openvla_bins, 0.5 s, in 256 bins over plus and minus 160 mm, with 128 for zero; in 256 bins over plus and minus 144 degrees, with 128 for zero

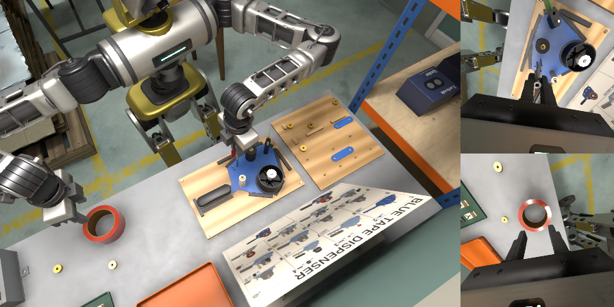R -371 140 679, 3 46 89, -36 -82 44, 44. L 20 -15 763, 1 46 89, 59 71 -38, 13. Base. Camera 1659, -3 -46 -89

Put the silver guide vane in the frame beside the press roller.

128 128 128 128 128 128 102 128 131 133 128 128 128 19 128 128 128
